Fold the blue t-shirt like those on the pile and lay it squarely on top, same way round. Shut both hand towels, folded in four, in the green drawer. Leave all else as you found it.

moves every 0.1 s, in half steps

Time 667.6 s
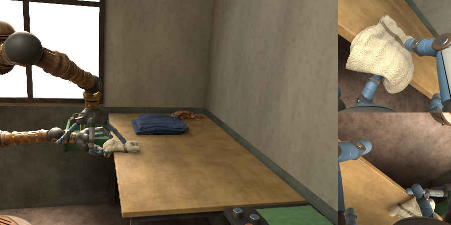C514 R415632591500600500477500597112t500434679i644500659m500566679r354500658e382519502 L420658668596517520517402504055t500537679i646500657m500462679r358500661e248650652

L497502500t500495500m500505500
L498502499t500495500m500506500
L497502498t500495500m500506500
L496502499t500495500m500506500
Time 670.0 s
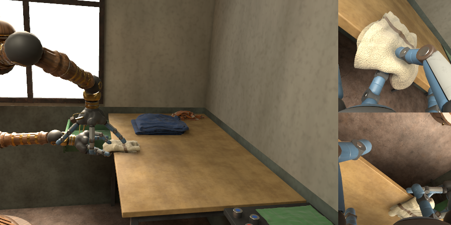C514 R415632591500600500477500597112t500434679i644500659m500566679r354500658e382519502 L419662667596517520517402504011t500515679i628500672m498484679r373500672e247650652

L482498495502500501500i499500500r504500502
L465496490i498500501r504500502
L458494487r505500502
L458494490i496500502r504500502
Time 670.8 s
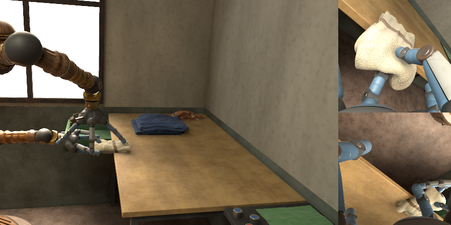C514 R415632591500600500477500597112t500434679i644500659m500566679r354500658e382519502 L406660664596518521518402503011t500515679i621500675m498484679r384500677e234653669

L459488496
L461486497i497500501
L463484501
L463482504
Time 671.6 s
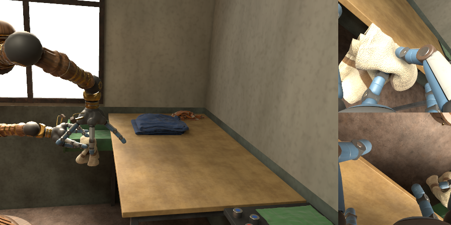C514 R415632591500600500477500597112t500434679i644500659m500566679r354500658e381520502 L389652664596519520519402503011t500515679i616500677m498484679r384500677e226651692

L462462512
L464460514500500503500
L467460516
L469460517499500502500e490494522
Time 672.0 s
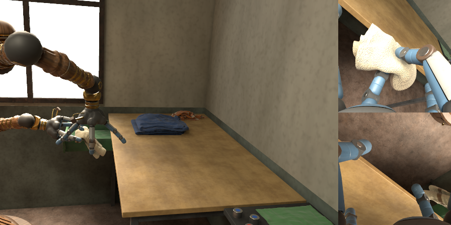C514 R415632591500600500477500597112t500434679i644500659m500566679r354500658e381520502 L380643667595522520522402504011t500515679i616500677m498484679r384500677e223649701

L473462520498500503500e490494518
L477462523499498504500e494494515
L480464525498496506500e501496506
L484466526496494509500e506502492
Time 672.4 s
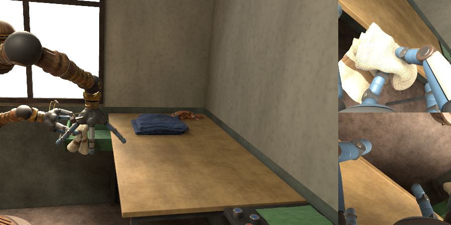C514 R415632591500600500477500597112t500434679i644500659m500566679r354500658e381519502 L375636672594526521525403506011t500515679i616500677m498484679r384500677e221648705

L486468527493494510500e510506482
L486468527492494511500
L488468531494492513500
L491468530495492511500
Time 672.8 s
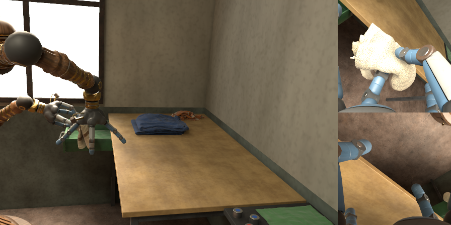C514 R415632591500600500477500597112t500434679i644500659m500566679r354500658e381520502 L373629678590535524533407512011t500514679i616500677m498483679r384500677e224649701

L491470530495494511500
L493470531495494511500
L494472533493492510500e525514430
L494472533494492508500e528516405
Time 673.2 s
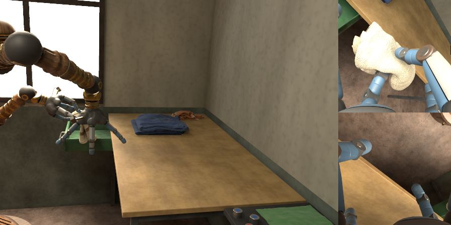C514 R415632591500600500477500597112t500434679i644500659m500566679r354500658e381519502 L372624685587543525540410517011t500514679i616500677m499483680r384500677e228651691

L496474534496494509500e535514388
L499478533496494509500
L499482526495494507500e542500388
L499486519498496503500m501521488
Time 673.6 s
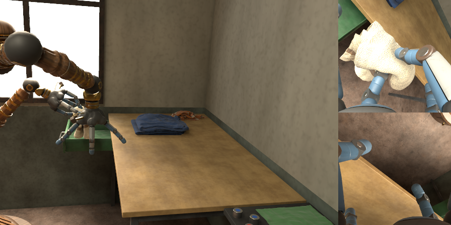C514 R415632591500600500477500597112t500434679i644500659m500566679r354500658e381519502 L372619692582550527545414523011t500514678i616500677m499483680r384500677e236653667

L500488517498496503500e532494447
L500488514498496503500e532492464
L498488513e527492480
L498492506500498503500e516496491
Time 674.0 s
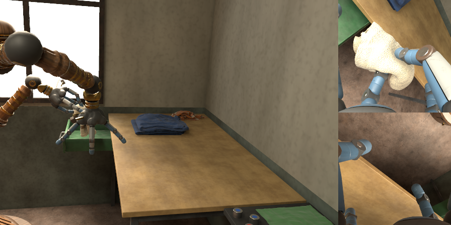C514 R415632591500600500477500597112t500434679i644500659m500566679r354500658e382519502 L372617695580553528547415525011t500514678i616500677m499482680r384500677e242652660

L497498500e508498496
L497500500500500500500e502500497
Le501502496
hold
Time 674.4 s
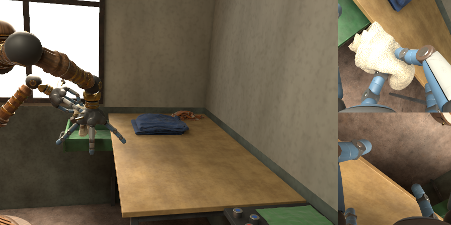C514 R415632591500600500477500597112t500434679i644500659m500566679r354500658e382519502 L372617696580553528547416525011t500514678i616500677m499482680r384500677e243652660

hold
hold
hold
hold
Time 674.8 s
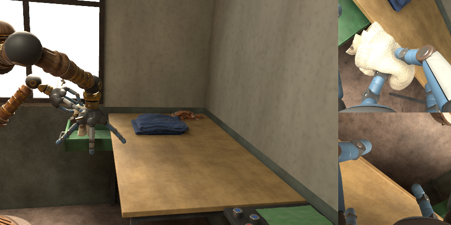C514 R415632591500600500477500597112t500434679i644500659m500566679r354500658e381519502 L372617696580553528547416525011t500514678i616500677m499482680r384500677e243652660

hold
hold
hold
hold
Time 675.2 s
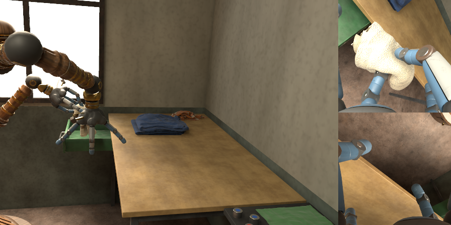C514 R415632591500600500477500597112t500434679i644500659m500566679r354500658e381519502 L372617696580553528547416525011t500514678i616500677m499482680r384500677e243652660

hold
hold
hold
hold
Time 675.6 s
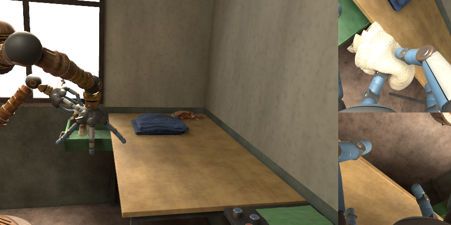C514 R415632591500600500477500597112t500434679i644500659m500566679r354500658e381519502 L372617696580553528547416525011t500514678i616500677m499482680r384500677e243652660

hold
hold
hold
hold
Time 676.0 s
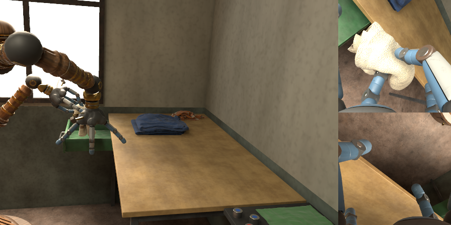C514 R415632591500600500477500597112t500434679i644500659m500566679r354500658e381519502 L372617696580553528547416525011t500514678i616500677m499482680r384500677e243652660

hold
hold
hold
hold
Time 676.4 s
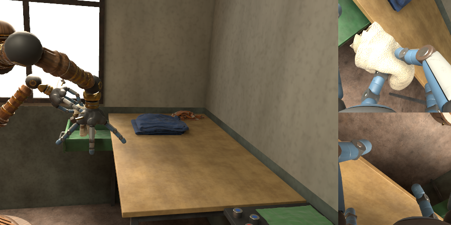C514 R415632591500600500477500597112t500434679i644500659m500566679r354500658e381519502 L372617696580553528547416525011t500514678i616500677m499482680r384500677e243652660

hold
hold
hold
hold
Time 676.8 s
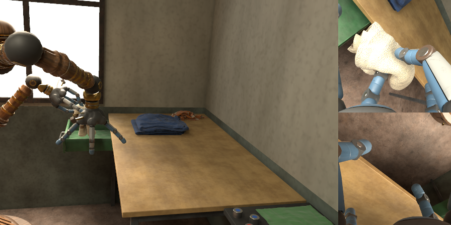C514 R415632591500600500477500597112t500434679i644500659m500566679r354500658e381519502 L372617696580553528547416525011t500514678i616500677m499482680r384500677e243652660

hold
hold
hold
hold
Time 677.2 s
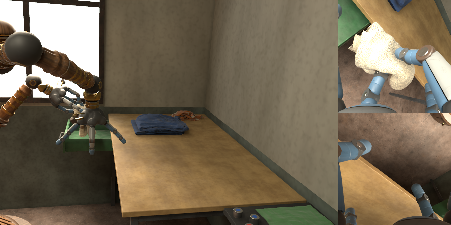C514 R415632591500600500477500597112t500434679i644500659m500566679r354500658e381519502 L372617696580553528547416525011t500514678i616500677m499482680r384500677e243652660

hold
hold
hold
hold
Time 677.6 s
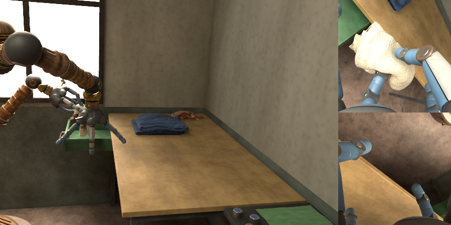C514 R415632591500600500477500597112t500434679i644500659m500566679r354500658e381519502 L372617696580553528547416525011t500514678i616500677m499482680r384500677e243652660

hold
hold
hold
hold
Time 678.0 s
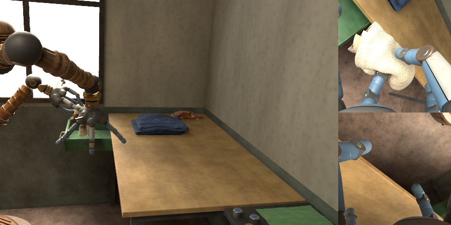C514 R415632591500600500477500597112t500434679i644500659m500566679r354500658e381519502 L372617696580553528547416525011t500514678i616500677m499482680r384500677e243652660

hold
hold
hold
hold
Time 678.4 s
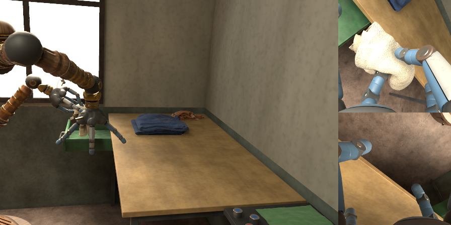C514 R415632591500600500477500597112t500434679i644500659m500566679r354500658e381519502 L372617696580553528547416525011t500514678i616500677m499482680r384500677e243652660

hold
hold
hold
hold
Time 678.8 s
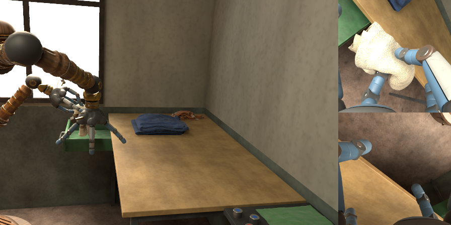C514 R415632591500600500477500597112t500434679i644500659m500566679r354500658e381519502 L372617696580553528547416525011t500514678i616500677m499482680r384500677e243652660

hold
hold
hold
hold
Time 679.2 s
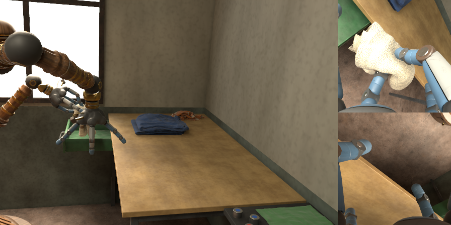C514 R415632591500600500477500597112t500434679i644500659m500566679r354500658e381519502 L372617696580553528547416525011t500514678i616500677m499482680r384500677e243652660

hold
L488500528499500494500
L478504556500498490500
L475506570499498487500
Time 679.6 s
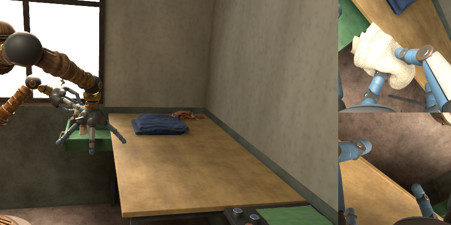C514 R415632591500600500477500597112t500434679i644500659m500566679r354500658e381519502 L370617702581550529544414526011t500514678i616500677m499482680r384500677e238653667

L476506569498498489500
L477506564498498489500
L479506561499498487500e438494574
L483504556499498487500e440490572
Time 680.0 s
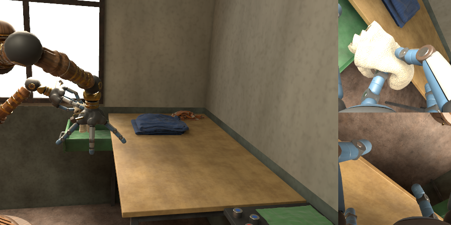C514 R415632591500600500477500597112t500434679i644500659m500566679r354500658e381519502 L366619716585544529536411527011t500514679i616500677m500483680r384500677e225653684

L485502556498496486500e447486573
L489500551494494491500e468488556
L491500548488494496500e493492534
L495498545484492499500e515496520
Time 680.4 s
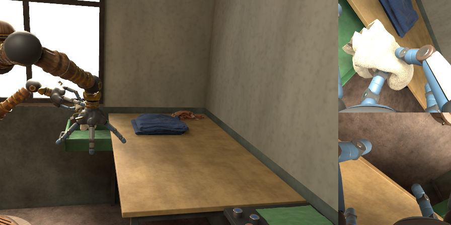C514 R415632591500600500477500597112t500434679i644500659m500566679r354500658e381519502 L364619726587540531530410532011t500514679i616500677m500483680r384500677e218650696

L495498545482490502500e525498517
L496498544481488503500e527494528
L496496544481488503500e523486548
L499496543481488503500e522484552
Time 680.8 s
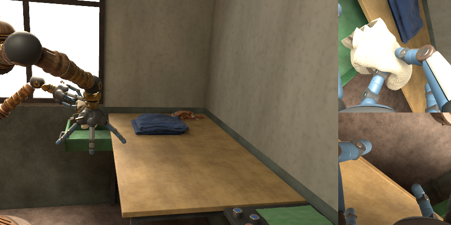C514 R415632591500600500477500597112t500434679i644500659m500566679r354500658e381520502 L364619737583547531528417549011t500514679i616500677m502483680r384500677e223648704

L499498543481488503500e524482549
L501498540481488503500e522480549
L502496538479488502500e522476552
L502496538478488504500e522476552
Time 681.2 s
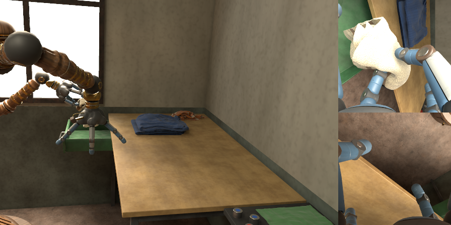C514 R415632591500600500477500597112t500434679i644500659m500566679r354500658e381519502 L365619745579553531526426562011t500514678i616500677m503483680r384500677e227644714

L504496537478488504500
L503496534479490505500
L503498531479488505500
L505496528479486502500
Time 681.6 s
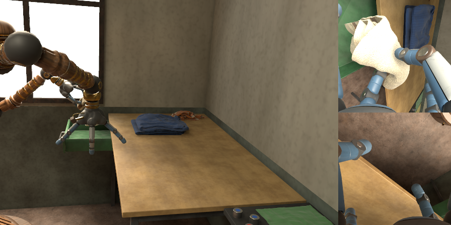C514 R415632591500600500477500597112t500434679i644500659m500566679r354500658e381520502 L366619754574561527521440577011t500513678i616500677m504483680r384500677e232639725

L504496525479486502500
L506496523481484503500
L504498522483484503500
L501498513492490501500
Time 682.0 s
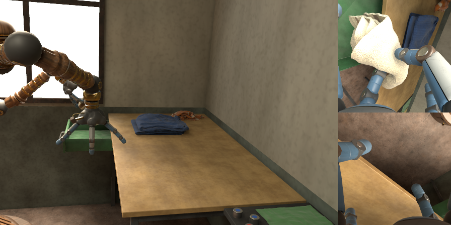C514 R415632591500600500477500597112t500434679i644500659m500566679r354500658e381519502 L368619759569567526513453587010t500513678i616500677m505483680r384500677e237635730

hold
hold
hold
hold
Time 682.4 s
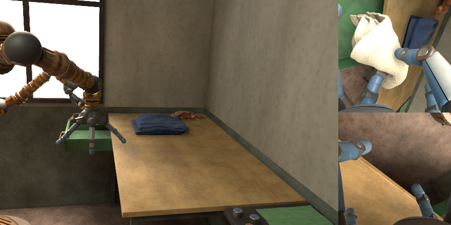C514 R415632591500600500477500597112t500434679i644500659m500566679r354500658e381519502 L368619760569567527512453588010t500513678i616500677m505483680r384500677e237635731

hold
hold
L497500500
L497500500498500499500
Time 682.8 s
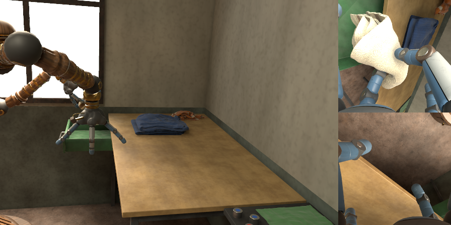C514 R415632591500600500477500597112t500434679i644500659m500566679r354500658e381519502 L368619760569567527512453587010t500513678i616500677m505483680r384500677e237635731

hold
hold
L500498507492492501500
L503498517485484504500
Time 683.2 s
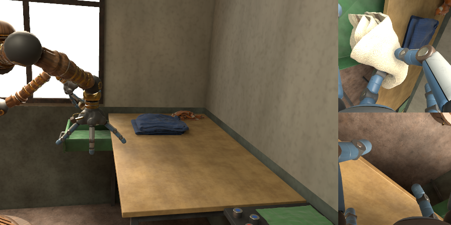C514 R415632591500600500477500597112t500434679i644500659m500566679r354500658e381520502 L368619760569568526511454588010t500513678i616500677m505483680r384500677e238634731

L507496522483480503500
L507496522483480503500
L506498519483480503500
L505496518482480502500
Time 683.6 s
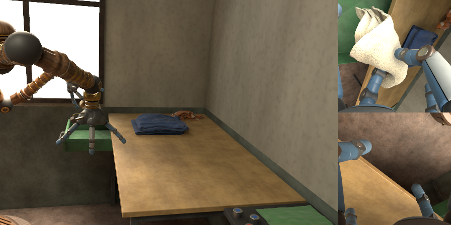C514 R415632591500600500477500597112t500434679i644500659m500566679r354500658e381520502 L370619765562573527497468595010t500513678i616500677m506483680r384500677e243630735

L505496518482482502500
L506496516483482503500
L506498516482480505500
L506498516482480505500
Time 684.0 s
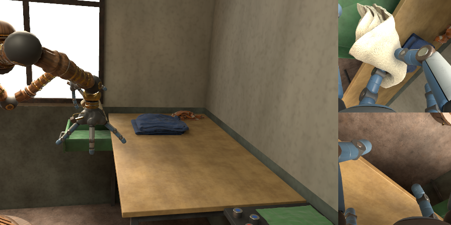C514 R415632591500600500477500597112t500434679i644500659m500566679r354500658e381519502 L371620769556579525483481597010t500512678i616500677m507483680r384500677e249626739

L506496516483480503500
L506496516482480502500
L506496516482480502500
L506496516483482503500
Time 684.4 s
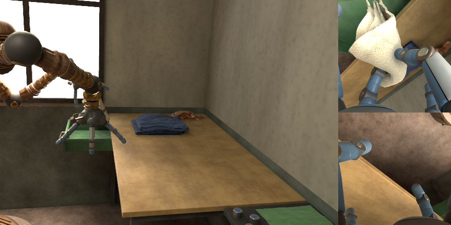C514 R415632591500600500477500597112t500434679i644500659m500566679r354500658e381519502 L373619772552583523471492595009t500512678i616500677m508483680r384500677e255622741

L504498515483482503500
L504498515483480503500
L502498514483480503500
L505496513482482502500
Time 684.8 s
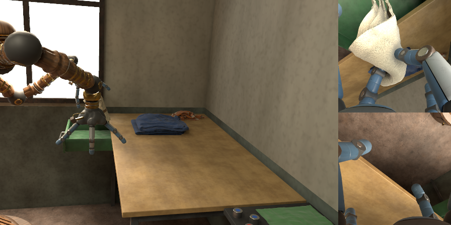C514 R415632591500600500477500597112t500434679i644500659m500566679r354500658e381519502 L375620776546587518456505589009t500512678i616500677m508484679r384500677e260619743

L504496515482482502500
L502498514483480503500
L502498514483480503500
L502496514484480501500
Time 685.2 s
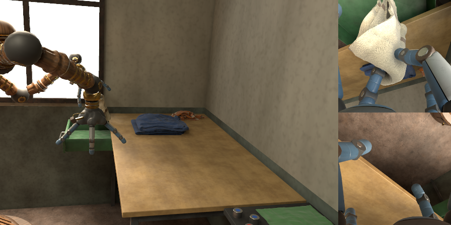C514 R415632591500600500477500597112t500434679i644500659m500566679r354500658e381519501 L376620778542590513444514582009t500512678i616500677m508484679r384500677e264615745

L501498516487478501500
L502500514490476500500
L501498513491476499500
L501498513491478499500
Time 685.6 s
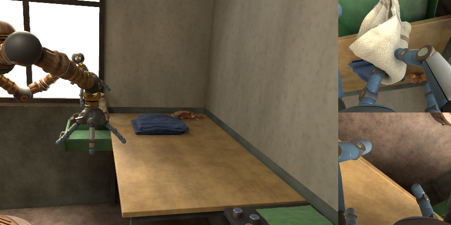C514 R415632591500600500477500597112t500434679i644500659m500566679r354500658e381519501 L377620782539591511430522568008t500512678i616500677m509485679r384500677e267613745

L501500513490478500500
L501500513490476500500
L502500511492476501500
L501500513493478500500
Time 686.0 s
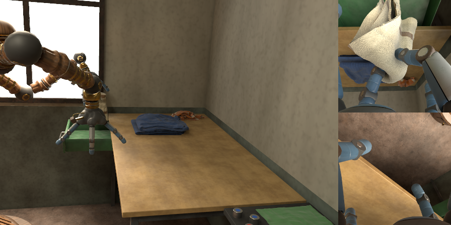C514 R415632591500600500477500597112t500434679i644500659m500566679r354500658e381519501 L378620784537592511420526555008t500512678i616500677m509485679r384500677e270612744

L501502513491478499500
L500502510490478500500
L500502510490478500500
L501502513491478499500
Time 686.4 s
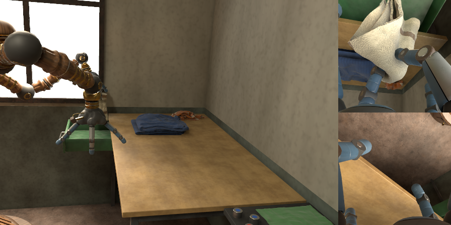C514 R415632591500600500477500597112t500434679i644500659m500566679r354500658e381519501 L378621787535593510412529536007t500512678i616500677m510485678r384500677e273610744

L501502513493478500500
L499500512493478500500
L499500509491478499500
L500502510491478499500
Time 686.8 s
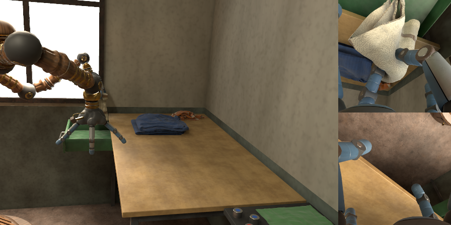C514 R415632591500600500477500597112t500434679i644500659m500566679r354500658e381519501 L379622790533594510407531519007t500512678i616500677m511486678r384500677e275609743

L500502510492478501500
L500504510492478501500
L499504509491480499500
L499502509491480499500
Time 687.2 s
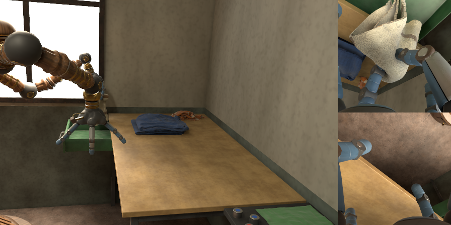C514 R415632591500600500477500597112t500434679i644500659m500566679r354500658e381519501 L380623792531595509405531502007t500512678i616500677m511486678r384500677e277608743

L499502509493480500500
L499502509493480500500
L499504509493480500500
L497502508493482500500
